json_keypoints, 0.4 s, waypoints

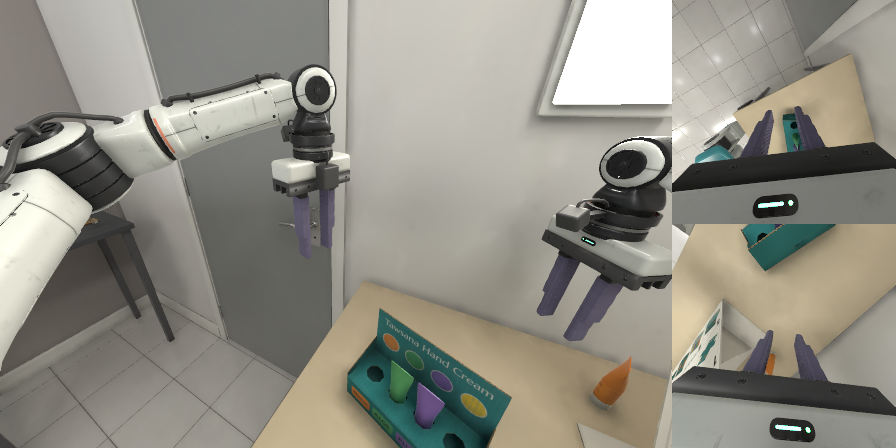R 580 -172 1076, -1 0 -100, 86 51 -1, 40. L 500 245 1158, 1 1 -100, 93 -36 0, 40. Base. Camera 153 40 1397, 81 38 -44, 43 -90 0
{"right": {"points": [581.6, -172.5, 1196.2, 554.2, -187.5, 1076.5, 606.0, -156.5, 1076.0]}, "left": {"points": [499.2, 244.2, 1277.6, 527.9, 234.4, 1157.7, 471.7, 256.0, 1157.5]}, "base": [0.0, 0.0, 0.000]}

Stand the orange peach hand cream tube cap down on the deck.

{"right": {"points": [624.2, -282.9, 1166.8, 608.5, -308.5, 1046.8, 640.1, -257.1, 1046.8]}, "left": {"points": [499.1, 244.0, 1277.4, 527.7, 234.3, 1157.4, 471.5, 255.9, 1157.4]}, "base": [-0.2, 0.0, 0.000]}
